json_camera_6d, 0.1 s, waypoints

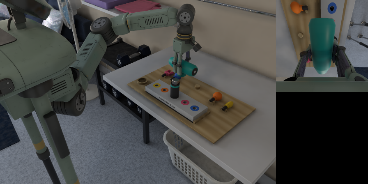R 203 -112 1074, 5 80 60, -77 41 -48, 50. Base. Camera 738, -5 -81 -59
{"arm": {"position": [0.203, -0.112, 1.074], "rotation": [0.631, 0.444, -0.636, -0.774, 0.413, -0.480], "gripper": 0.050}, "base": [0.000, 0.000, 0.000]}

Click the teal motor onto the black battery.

{"arm": {"position": [0.176, -0.100, 1.058], "rotation": [0.628, 0.449, -0.636, -0.778, 0.397, -0.487], "gripper": 0.041}, "base": [0.001, 0.000, 0.001]}
